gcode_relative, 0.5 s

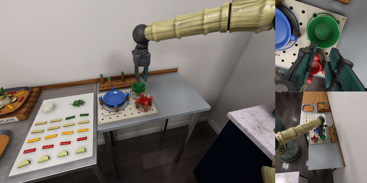R 750 -71 152, 0 0 -100, 17 -99 0, 27. Base. Head -4 39. Camera 135 -7 550, 78 -5 -63, -7 -100 0

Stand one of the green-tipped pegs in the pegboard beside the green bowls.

G91 G1 X114.5 Y6.9 Z-11.0 A0.1 B0.0 C0.1 S31.6
